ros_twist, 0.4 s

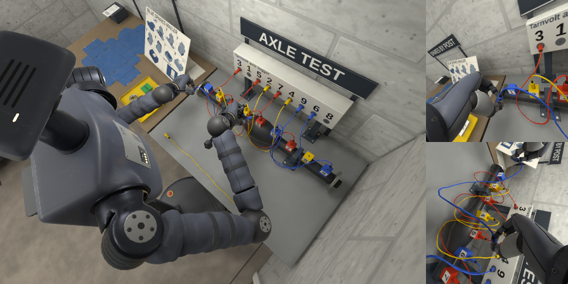R 494 40 260, 70 -21 -68, 8 97 -21, 1, tips 15 36 124, 16 60 125, 7 45 62, -10 43 56, -22 42 51. L 380 325 218, 31 4 -95, -55 -80 -22, 3, tips 14 -34 124, 16 -59 125, 7 -45 62, -10 -43 56, -22 -42 51. Base. Camera 270 -334 1027, 7 42 -91, 88 -46 -14

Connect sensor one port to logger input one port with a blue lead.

right_twist: {linear: {x: 0.067, y: 0.227, z: 0.047}, angular: {x: 0.29, y: -0.03, z: 0.54}}
right_gripper: {position: 0.000}
right_thumb: {thumb_x: 0.000, thumb_y: 0.000, thumb_z: 0.000}
right_index: {index_x: 0.000, index_y: -0.003, index_z: -0.001}
right_middle: {middle_x: 0.000, middle_y: 0.000, middle_z: 0.000}
right_ring: {ring_x: 0.000, ring_y: 0.000, ring_z: 0.000}
right_little: {little_x: 0.000, little_y: 0.000, little_z: 0.000}
left_twist: {linear: {x: 0.102, y: 0.060, z: 0.036}, angular: {x: -0.37, y: -0.41, z: 0.26}}
left_gripper: {position: 0.000}
left_thumb: {thumb_x: 0.000, thumb_y: 0.000, thumb_z: 0.000}
left_index: {index_x: 0.000, index_y: 0.000, index_z: 0.000}
left_middle: {middle_x: 0.000, middle_y: 0.000, middle_z: 0.000}
left_ring: {ring_x: 0.000, ring_y: 0.000, ring_z: 0.000}
left_little: {little_x: 0.000, little_y: 0.000, little_z: 0.000}
cmd_vel: {linear: {x: 0.000, y: 0.000}, angular: {z: 0.000}}
